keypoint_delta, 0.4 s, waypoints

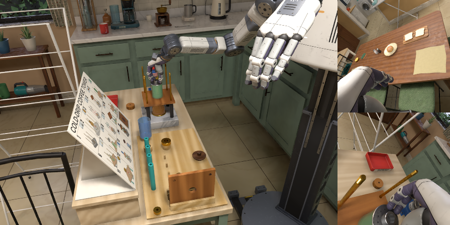R -88 534 1189, 1 100 4, -77 -2 64, 30, tips 14 24 124, 24 69 125, 6 69 126, -10 40 59, -22 41 54. L 192 211 486, 0 100 0, 76 0 64, 96, tips 15 12 123, 21 -106 124, 4 -106 125, -13 -107 122, -28 -104 102. Base. Camera 773, -3 52 85, 100 5 0

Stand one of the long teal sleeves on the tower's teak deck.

R510470480496500504504500496t501506499i500498500m500497499r500500507l500499505 L500500500 B500500500
